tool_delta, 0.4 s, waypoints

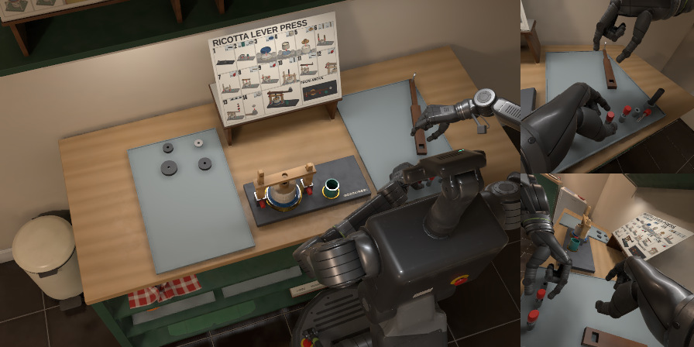R 544 1556 1081, -36 93 -12, -93 -35 11, 29, tips 15 17 125, 15 77 126, 6 43 74, -10 40 66, -22 40 59. L 539 1643 965, 70 71 12, 17 0 -99, 15, tips 15 -26 124, 15 -68 126, 6 -43 74, -10 -40 66, -22 -39 59. Base. Camera 1708, 1 86 51, 100 -1 0

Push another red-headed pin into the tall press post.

R500500500500500500501t500500500m500500500l500500500 L500500500500499499489t499493500i500509500m500500500r500500500l500500500 B500500500
